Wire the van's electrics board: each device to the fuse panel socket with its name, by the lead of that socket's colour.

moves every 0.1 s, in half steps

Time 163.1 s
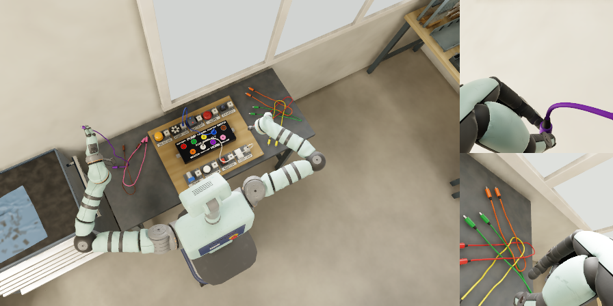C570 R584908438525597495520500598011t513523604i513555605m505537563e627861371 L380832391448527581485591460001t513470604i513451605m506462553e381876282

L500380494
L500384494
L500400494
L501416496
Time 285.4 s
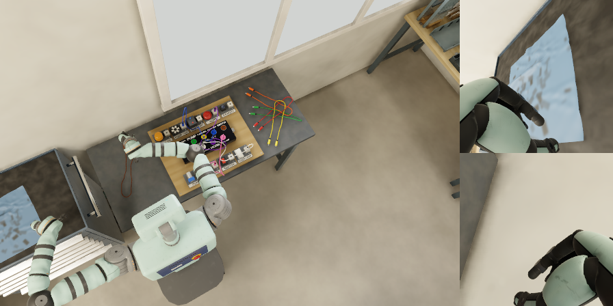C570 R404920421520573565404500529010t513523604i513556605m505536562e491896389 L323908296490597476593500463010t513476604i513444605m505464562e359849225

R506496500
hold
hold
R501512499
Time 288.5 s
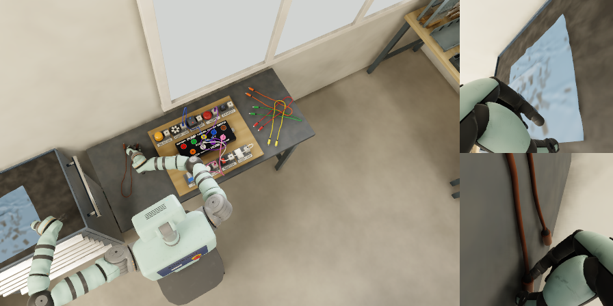C570 R404966421520568570404500527008t512525604i512555606m505536562e490917380 L323908296490597476593500463010t513476604i513444605m505464562e359849225

Ri501493500
Rt500503500i501492499
Rt500503500i501491499
Rt500501500i501492499
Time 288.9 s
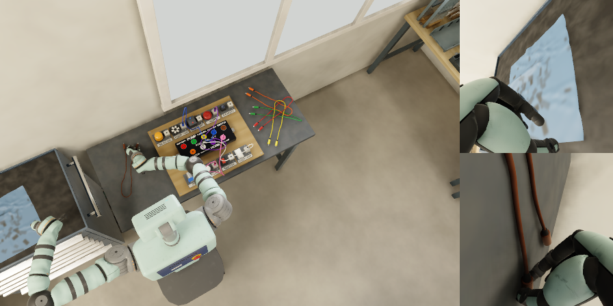C570 R404965421519568571404500527003t513528604i513551607m505536563e490917380 L323908296490597476593500463010t513476604i513444605m505464562e359849225

Rt501507498i502488496m500500499
Rt502515494i504481491m500500497
Rt503522491i505475488
R503498497i503476488m500500497
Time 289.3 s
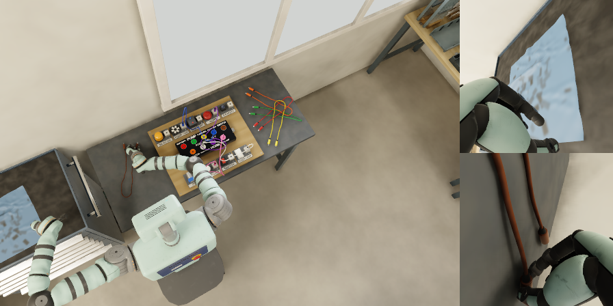C570 R404965421519568571404499527000t512530604i517549606m505537560e490916381 L323908296490597476593500463010t513476604i513444605m505464562e359849225

R503496497i501476488m500500497
R503480500i503477489
R503464500t504515494i502483493m500500497
R504452498t504509497i502489496
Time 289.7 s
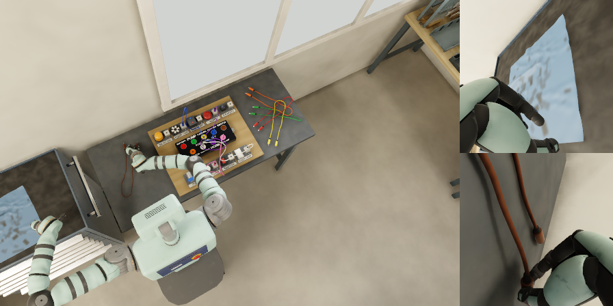C570 R404962421520568570404500527001t512529604i513548606m505537557e490915382 L323908296490597476593500463010t513476604i513444605m505464562e359849225

R504444498i502489496m500500497e501474514
R501448499t502510497
R503460500m500500498
R503474500
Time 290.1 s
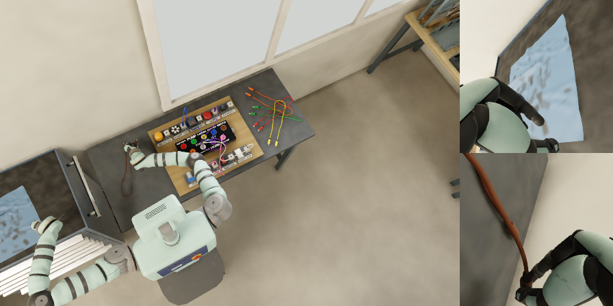C570 R404951421520568570404500527002t514528604i513548606m505537554e491911384 L323908296490597476593500463010t513476604i513444605m505464562e359849225

R503486500
Rm500501499
hold
hold
R501476499496504502500
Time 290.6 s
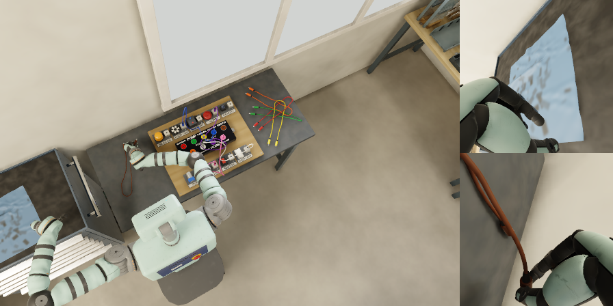C570 R404950421520568570404500527003t514528604i513548606m505538553e491910384 L323908296490597476593500463010t513476604i513444605m505464562e359849225

R504452501490508502500
R519430506480514507500
R537416512472520510500t501512496
R566426519469524513500e544472526
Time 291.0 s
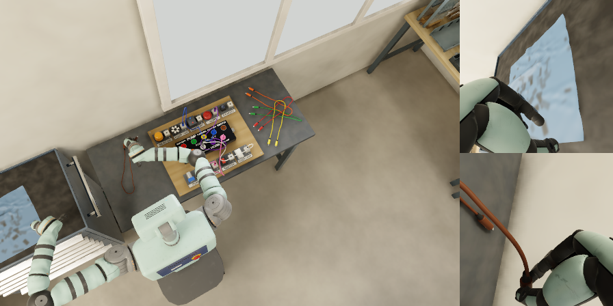C570 R408937422523579558407500537003t514528604i513548606m505538553e494906387 L323908296490597476593500463010t513476604i513444605m505464562e359849225

R589446527468524514500t501514495i502486495
R602468530468526517500t501516494i503484494
R609486532468526517500t501518493i503482492
R609494532470526518500t502520492i504479491
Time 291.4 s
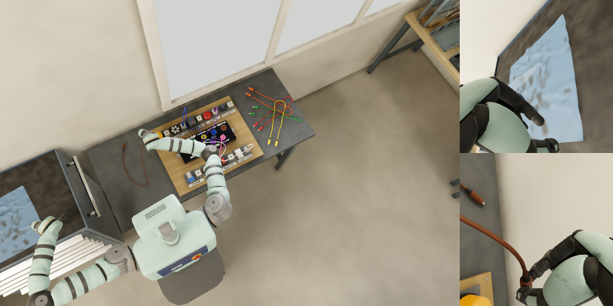C570 R429930427520592533416499554002t513529604i517548606m505538553e512904392 L323908296490597476593500463010t513476604i513444605m505464562e359849225

R610496530470526518500t503522491i501477489
R612496531471526520500
R612498531474526522500t506521491
R612498531473526524500t507522491
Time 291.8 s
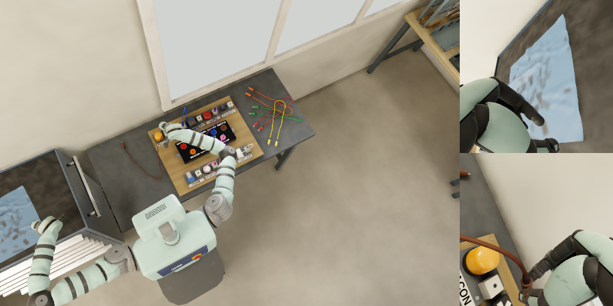C570 R452930433508599510428499569001t511529604i514548606m505538553e534905391 L323908296490597476593500463010t513476604i513444605m505464562e359849225

R610498530474524525500
R612498529476524527500
R612498529479526527500
R610500527480526528500
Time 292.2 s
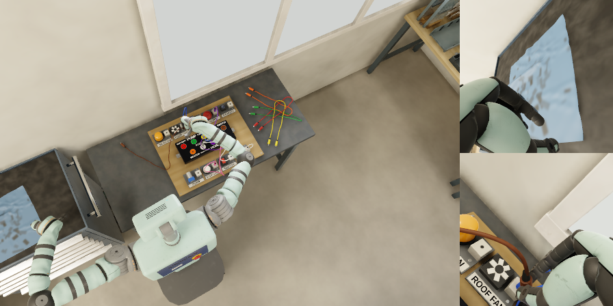C570 R476929439487599492442500582001t514529604i514548606m505538553e555903383 L323908296490597476593500463010t513476604i513444605m505464562e359849225

R610500527482524529500
R610498527482524529500
R610500527483524531500
R609502526486524530500e545512457
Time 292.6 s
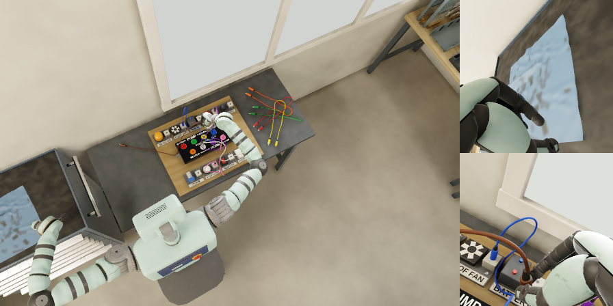C570 R497929444465592483456500590001t515529604i513548606m505538553e570902373 L323908296490597476593500463010t513476604i513444605m505464562e359849225

R607504525487526532500e535520459
R606508523489524530500t501522491i504478490e525524463
R600514521491522527500
R574526513494516522500
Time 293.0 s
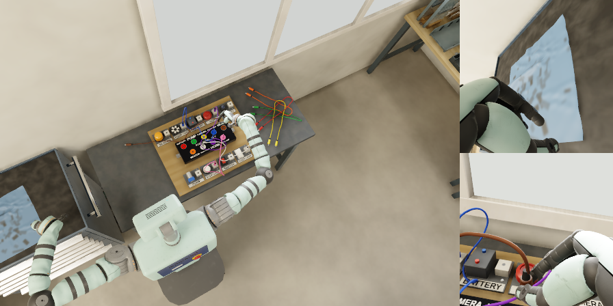C570 R523931450439578485476500597001t515529604i513548606m505538553e577907365 L323908296490597476593500463010t513476604i513444605m505464562e359849225

R547530508496508513500
R521528503499504504500
R504520501
R499508499500502500500t501518492i504480491
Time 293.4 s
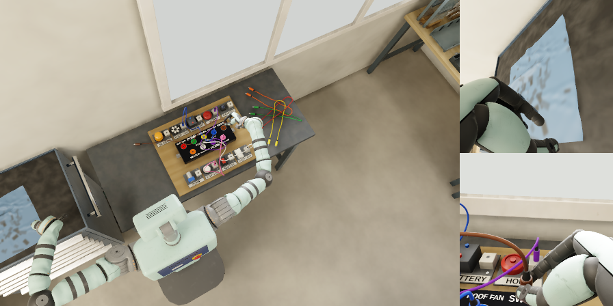C570 R529937452434573486480500598001t515529604i513548606m505538553e576911363 L323908296490597476593500463010t513476604i513444605m505464562e359849225

Rt500512496i502487495
Rt500509497i502489496
hold
Rt500510497
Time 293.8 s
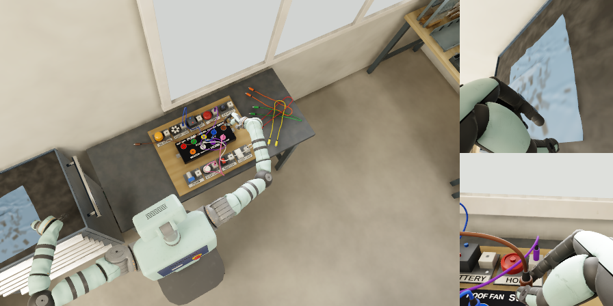C570 R529938452433573487481500598002t514528604i513549606m505538553e576912363 L323908296490597476593500463010t513476604i513444605m505464562e359849225

hold
hold
R497496497
hold
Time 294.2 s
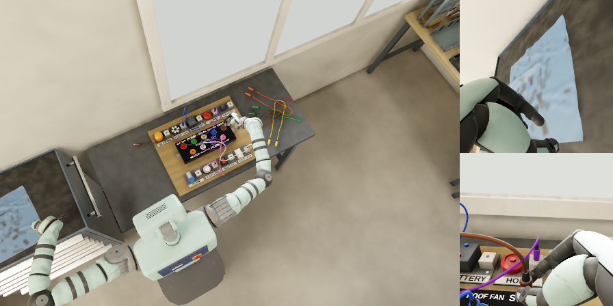C570 R529938452433573487481500598003t514528604i513548606m505538553e576912363 L323908296490597476593500463010t513476604i513444605m505464562e359849225

hold
hold
R501510499500498503500
R501524499502498504500
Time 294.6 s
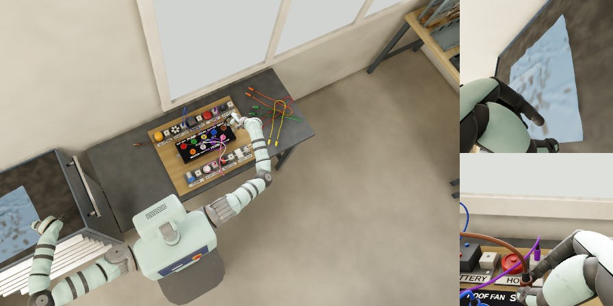C570 R529939452433573486480500598003t514528604i513548606m505538553e575912363 L323908296490597476593500463010t513476604i513444605m505464562e359849225

R501532499502500507500
R501534499502502507500
R501528499
R500518497
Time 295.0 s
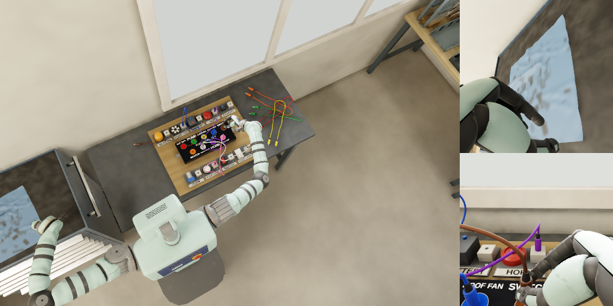C570 R529946452430570488481498598003t514528604i513548606m505538553e573918362 L323908296490597476593500463010t513476604i513444605m505464562e359849225

R500510497
R500506497
R501506499
R501506499
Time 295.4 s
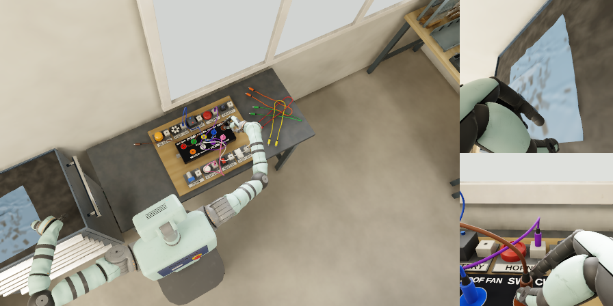C570 R529949452430570488481498598002t514528604i513548606m505538553e572919362 L323908296490597476593500463010t513476604i513444605m505464562e359849225

R500504497t500512496
Rt500514495i502486495
Rt500517494i502484494
Rt501519493i503482493
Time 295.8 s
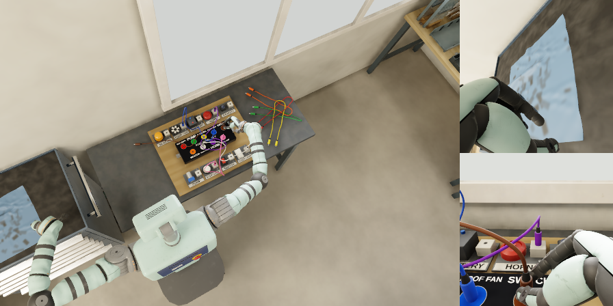C570 R528949452430570488481498598002t514529604i513549606m505538553e572919362 L323908296490597476593500463010t513476604i513444605m505464562e359849225

Rt501520492i504479491
Rt501522490i504477489
Ri504477489
Rt501521491
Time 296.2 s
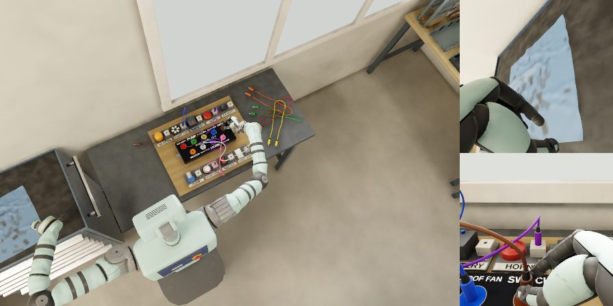C570 R528949452430570488481498598001t514530604i514549606m505538553e572919362 L323908296490597476593500463010t513476604i513444605m505464562e359849225

hold
hold
hold
R501504496
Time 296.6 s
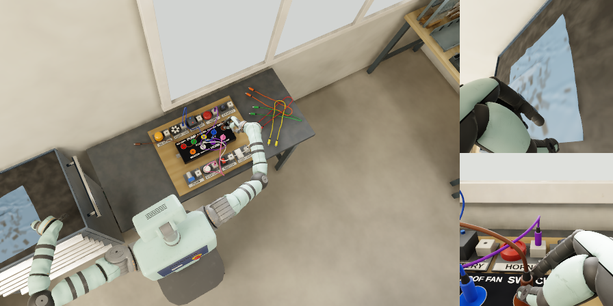C570 R528949452430570488481498598001t514530604i513549606m505538553e572919362 L323908296490597476593500463010t513476604i513444605m505464562e359849225

R501506496
R501510496
R501512496
R501516496
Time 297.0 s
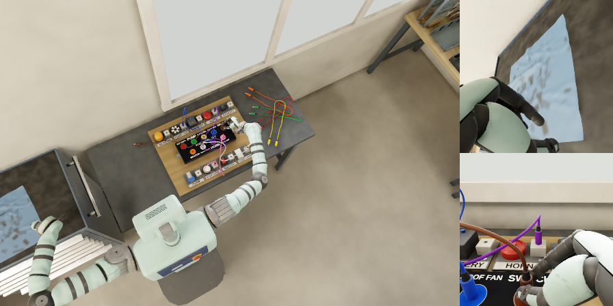C570 R528950452430570488481497598001t514530604i513549606m505538553e571920362 L323908296490597476593500463010t513476604i513444605m505464562e359849225

R503518497
R503520497
R501518496
R503518494
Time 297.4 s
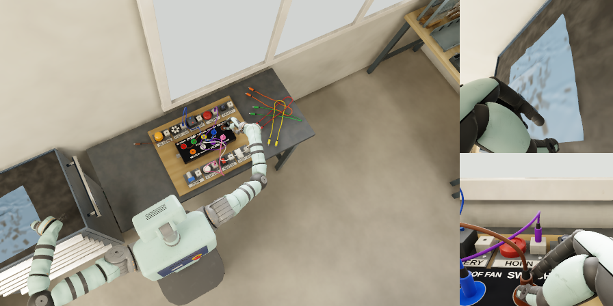C570 R528951452429570488481497598001t515530604i513549606m505538553e571921362 L323908296490597476593500463010t513476604i513444605m505464562e359849225

Rt501519492i505475488
hold
R501516496
hold
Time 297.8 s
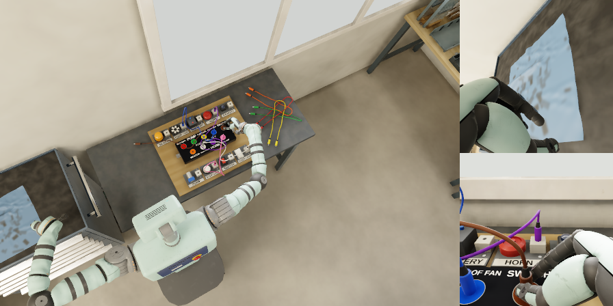C570 R529952452429570488481497598000t516531603i513549606m505538553e571921362 L323908296490597476593500463010t513476604i513444605m505464562e359849225

hold
R498510496501500487500
R497506497503500473500
R496504496505500467500
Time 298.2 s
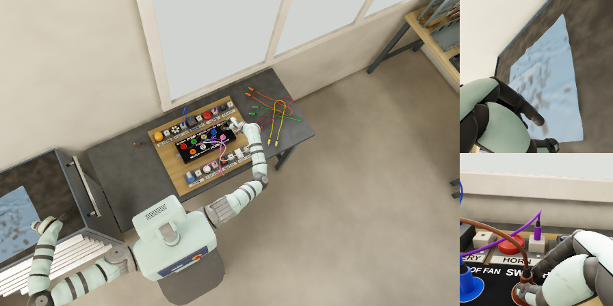C570 R529952452436576490481497598001t516530603i513549606m505538553e572919362 L323908296490597476593500463010t513476604i513444605m505464562e359849225

R496502496505500467500
R497502497504500469500
R497502497505500467500
R496502499505502467500
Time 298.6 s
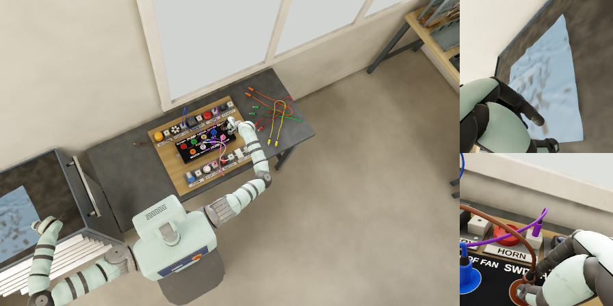C570 R528951452456590494480498598001t515530603i513549606m505538553e576912362 L323908296490597476593500463010t513476604i513444605m505464562e359849225

R497502497506502470500
R497506497503500481500
R500510497
R503514497
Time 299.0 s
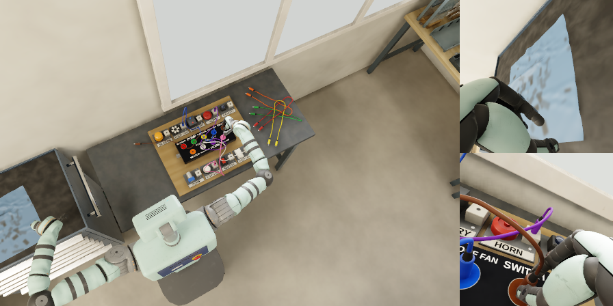C570 R528951452469595496481497598001t515530604i513549606m505538553e577909363 L323908296490597476593500463010t513476604i513444605m505464562e359849225

R503518497
R503522497t502520492i505476489
R503526497
R503528497t501520492i505476488
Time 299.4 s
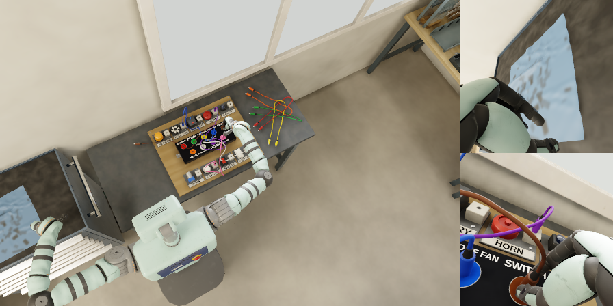C570 R528953452469595497481497598001t516530604i513549606m505538553e576910363 L323908296490597476593500463010t513476604i513444605m505464562e359849225

R503526497
R504524496
R504526496
hold
hold
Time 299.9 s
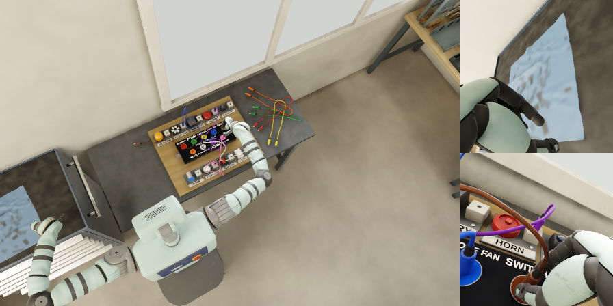C570 R528953452469595498481496598001t517530604i513548605m505538553e576911363 L322908296490597477593500463010t513476604i513444605m505464562e359849225

R501516499
R500506500
R501500501
R501494501
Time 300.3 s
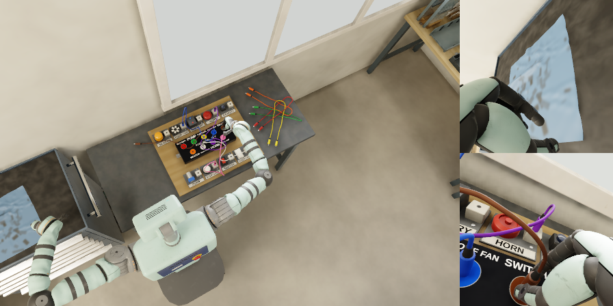C570 R528953452469595496481498598001t517529604i513547605m505538553e576910364 L323908296490597476593500463010t513476604i513444605m505464562e359849225

R500494500
hold
Ri504478490
hold
Rt499517494i503483493
Rt500506499i501494498
Rt500499500i499500500
Rt500499500i499501500
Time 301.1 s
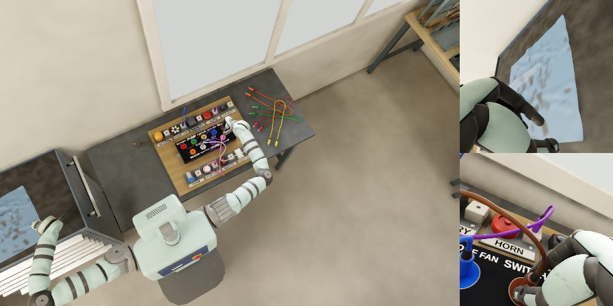C570 R528952452469595496481498598004t516526605i514548606m505538553e576909364 L323908296490597476593500463010t513476604i513444605m505464562e359849225

Rt500499499i499502499
Rt500499499i499502499
Rt499496499i499507499m500500501
Rt498496500m500500503
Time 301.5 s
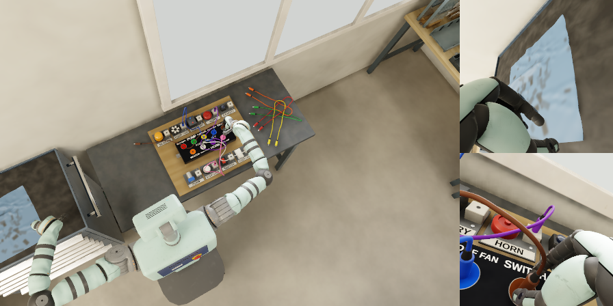C570 R528952452469595496481498598009t516523604i513553605m505538553e576909364 L323908296490597476593500463010t513476604i513444605m505464562e359849225

Rt497497500i500504500m500498506
Rt498500501m500499503
R503494497t498501500m500498504
R511480499t499501500m500499503
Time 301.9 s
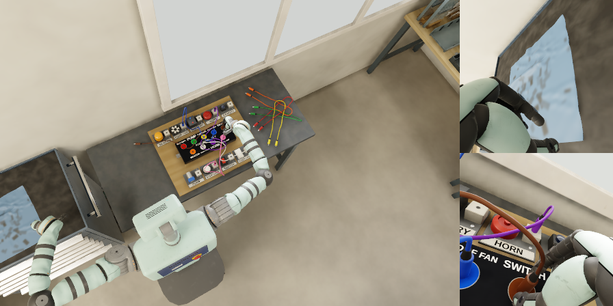C570 R528952452469595496481498598011t513522604i513555605m505535559e576909364 L323908296490597476593500463010t513476604i513444605m505464562e359849225

R520462502
R526434502500496497500m500500502
R523412499501486493500
R514412488504468487500m500501501
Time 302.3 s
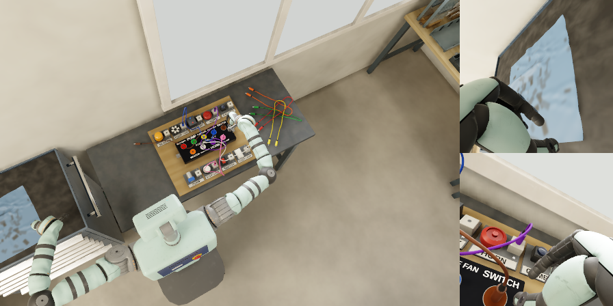C570 R533937452474596494473498596010t513523604i513555605m505535561e579901364 L323908296490597476593500463010t513476604i513444605m505464562e359849225

R507426474506454481500m500501501
R507440460510446480500
R510448450510444480500m500501501
R513454441512444481500
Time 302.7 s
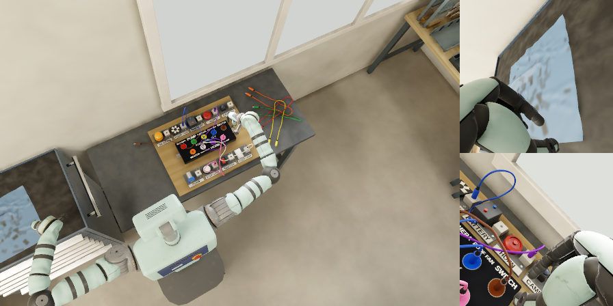C570 R535924443492600495437498577011t513523604i513555605m505536562e582893363 L323908296490597476593500463010t513476604i513444605m505464562e359849225

R513456439515444484500
R514460437516444485500e520504469
R515464436518444486500
R517464434519444488500
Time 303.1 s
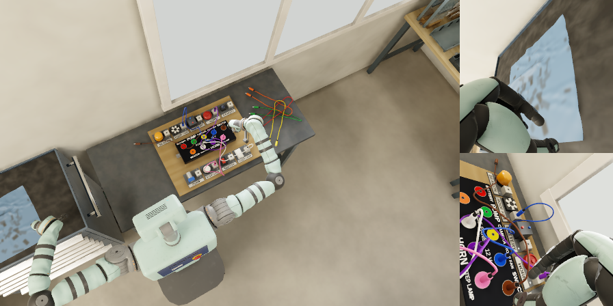C570 R539916430503600508410499544011t513523604i513555605m505536562e587893356 L323908296490597476593500463010t513476604i513444605m505464562e359849225

R515464436521446489500
R516468441520450493500
R516472447517456496500
R512478457511468497500
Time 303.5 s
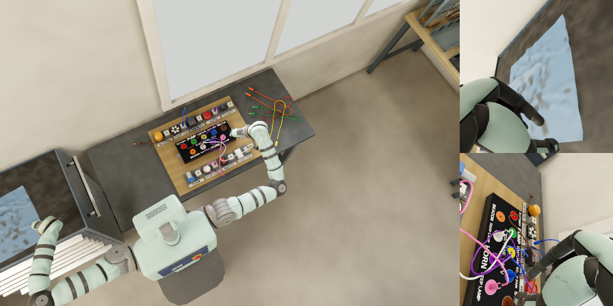C570 R542909419502597524400500510011t513523604i513555605m505536562e590896349 L323908296490597476593500463010t513476604i513444605m505464562e359849225

R508484470507478498500
R505492483
hold
hold
hold
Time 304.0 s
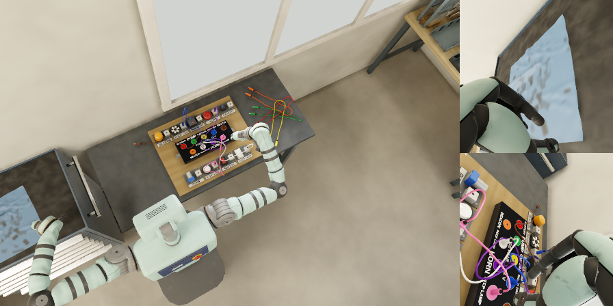C570 R542908416501596526400500503011t513523604i513555605m505536562e591897347 L323908296490597476593500463010t513476604i513444605m505464562e359849225

R501496499 B500499500
B500493500
B500482500
B500470500
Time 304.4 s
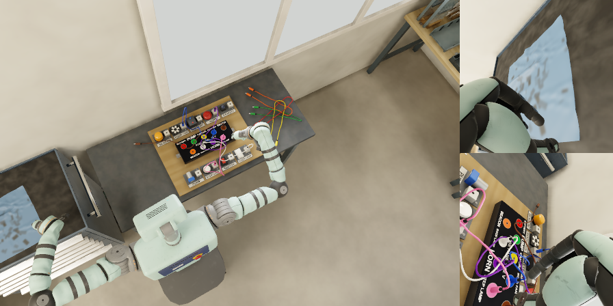C570 R544907417501596527400501503011t513523604i513555605m505536562e594897349 L325909297491597477593500463010t513476604i513444605m505464562e362849227

B501459500
B501449500
B500442500
B500439500
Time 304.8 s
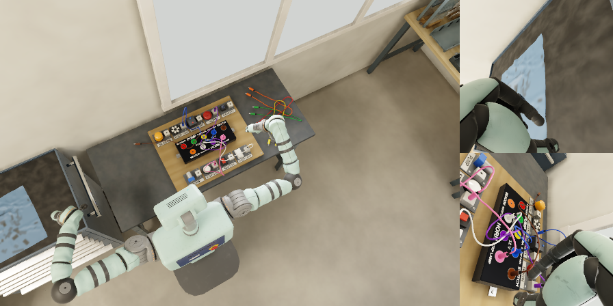C570 R561908427501597526400500503011t513523604i513555605m505536562e612897359 L342908307490597476593500463010t513476604i513444605m505464562e381849237

B501438500
B501440500
B501444500
B500451499
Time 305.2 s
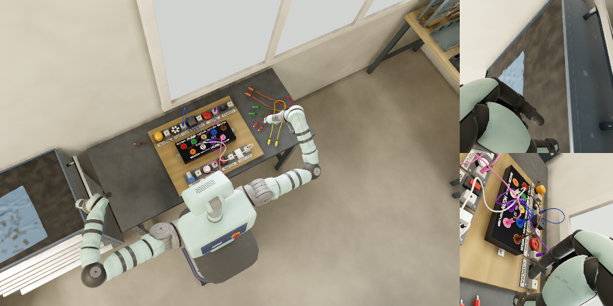C570 R585908440500597526400500503011t513523604i513555605m505536562e636897372 L366907320490597476593501463010t513476604i513444605m505464562e404849250

B500461499
B500472500
B500484500
hold
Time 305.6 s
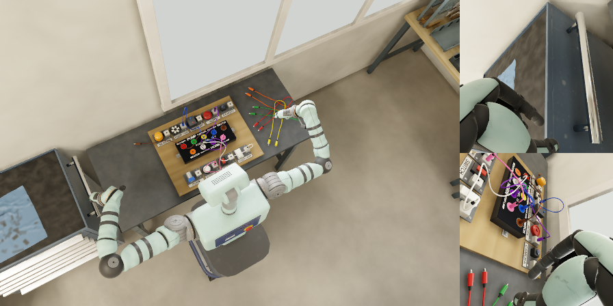C570 R600908448500597526400499503011t513523604i513555605m505536562e647897379 L381907329490597476593501463010t513476604i513444605m505464562e416849257

hold
hold
hold
hold
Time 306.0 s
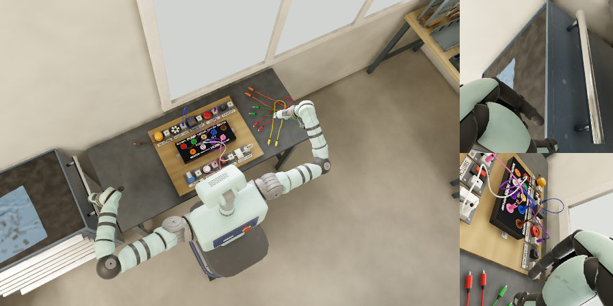C570 R599908447501596526400500503011t513523604i513555605m505536562e647897379 L379908328490597476593500463010t513476604i513444605m505464562e415849257

hold
hold
hold
hold
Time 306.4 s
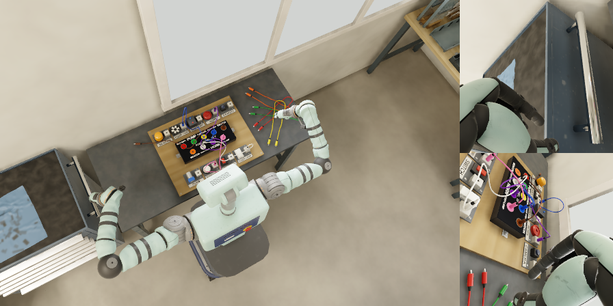C570 R600908448501597526400500503011t513523604i513555605m505536562e647897379 L380908328490597476593500463010t513476604i513444605m505464562e415849257

L505502518499504501500
L513508545496510502500
L521514573490520505500
L526520594486526506500
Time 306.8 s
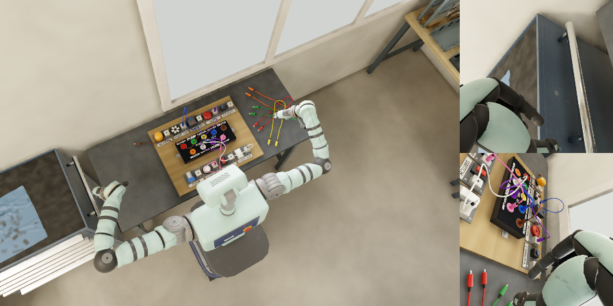C570 R599908447501597526400500503011t513523604i513555605m505536562e647897379 L382910338486595473590500456010t513476604i513444605m505464562e408855265

L531522606488530508500
L531522609486532509500
L532522607488532511500
L533522606489532512500
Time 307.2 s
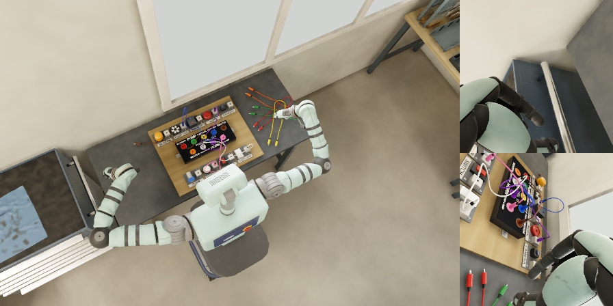C570 R599908448501597526400500503011t513523604i513555605m505536562e647897378 L388915362473591468577500436010t513476604i513444605m505464562e397872289

L533522606489532512500
L533524606489534512500e505544605
L533524606491534513500
L531524606492532515500
